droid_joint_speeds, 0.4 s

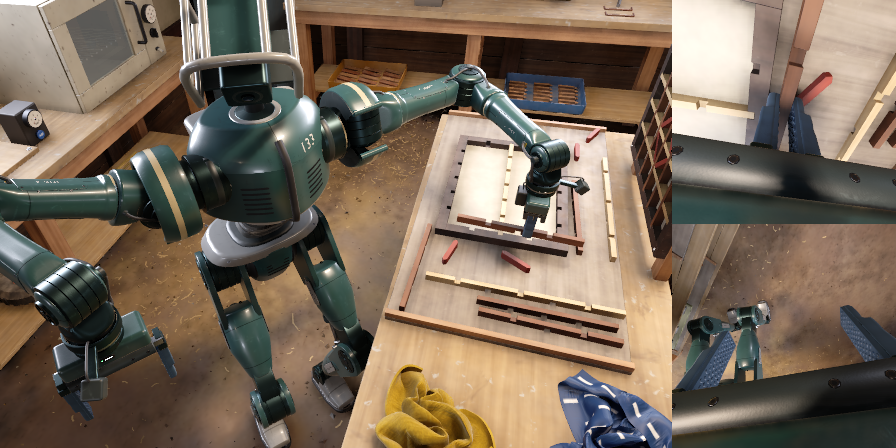R joints -8 118 17 110 -61 87 -155, 370 -388 1071, 0 0 -100, 0 -100 0, 110. L joints 104 94 -110 104 -92 85 48, 346 501 894, -1 -1 -100, 61 -79 0, 11. Torso joints 363. Base. Camera 871 -310 1715, -65 37 -67, 53 85 -5

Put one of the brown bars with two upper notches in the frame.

[0.00, 0.00, 0.00, 0.00, 0.00, 0.00, 0.00, 0.00, 0.13, 0.59, 0.00, 0.01, -0.15, 0.15, -0.57, 1.00, -0.001, 0.000, 0.000, 0.000]
